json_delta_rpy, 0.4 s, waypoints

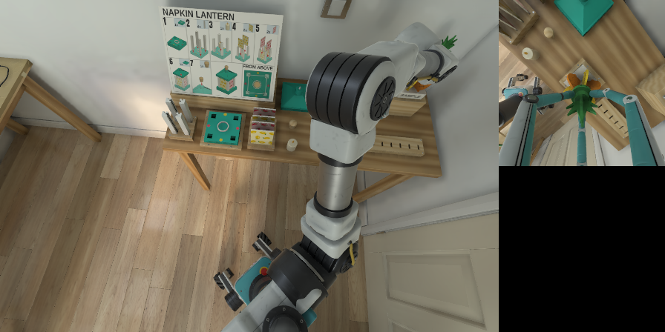R 285 -637 186, 0 0 -100, -52 -85 0, 37, tips 0 -23 200, 22 13 200, -22 13 200. Base. Camera 192 -46 894, 27 -23 -93, -66 -75 0

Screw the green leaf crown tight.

{"arm": {"position": {"x": -0.2, "y": 0.1, "z": -0.2}, "rotation": {"roll": 0.1, "pitch": 0.1, "yaw": -32.2}, "grip": 0.06, "thumb": {"thumb_x": 0.0, "thumb_y": 16.1, "thumb_z": -4.7}, "index": {"index_x": -19.5, "index_y": -11.2, "index_z": -6.3}, "middle": {"middle_x": 18.3, "middle_y": -10.8, "middle_z": -5.5}}, "base": {"forward": 0.0, "left": 0.1, "turn_left": 0.0}}
